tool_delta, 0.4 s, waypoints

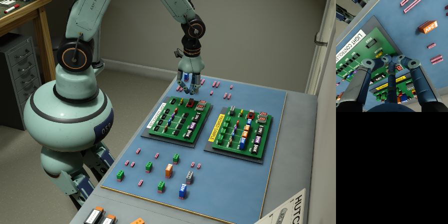R 88 745 1240, 0 100 0, 100 0 7, 2, tips 0 -10 147, 7 4 146, -8 5 146. Base. Camera 1684, 0 56 83, 100 -1 0

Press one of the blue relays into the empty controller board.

R597508497500500523529t500486500i512507500m489507500 B500500500
